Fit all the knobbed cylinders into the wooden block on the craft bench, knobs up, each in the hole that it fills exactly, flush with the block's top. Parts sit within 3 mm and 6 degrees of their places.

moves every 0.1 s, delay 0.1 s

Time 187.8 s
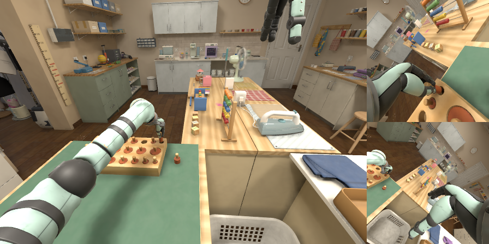C530 R536500319500600500513500599081t513490603i518589604m503590605e585487252 L470602398500600500472500404001t512468605i520456605m505453605e434569309 E507520

L500506497t501494498
L500509497
L501512496
L501512496
L500507497
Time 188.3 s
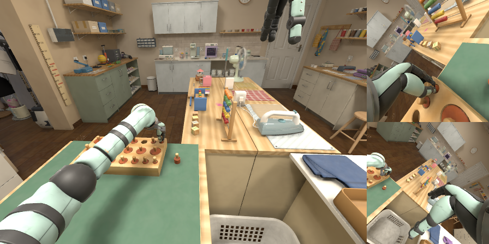C530 R536500319500600500513500599081t513490603i518589604m503590605e585487252 L470608398500600500472500404001t513468605i520456606m505453605e434572308 E507520

hold
hold
Lt500495498i499502499m500503499
L500498498500501500500t500498500i500501500m500501500
Lt500501500i500499500m500499500
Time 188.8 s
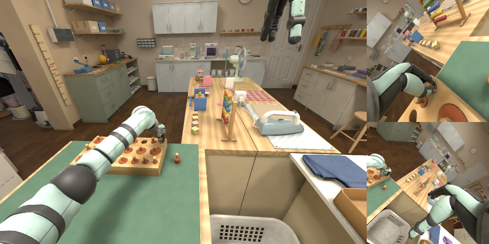C530 R536500319500600500513500599081t513490603i518589604m503590605e585487252 L470608398500600500471500404002t513469605i520455606m505453605e434573308 E507520

Lt500501500i500499500
L500498498500501500500t500502500i500498500m500498500
L500497498t500503500i500497500m500497500
L500495498t500506500i500492500m500494500
L500491498500501500500t500509500i500489500m500489500
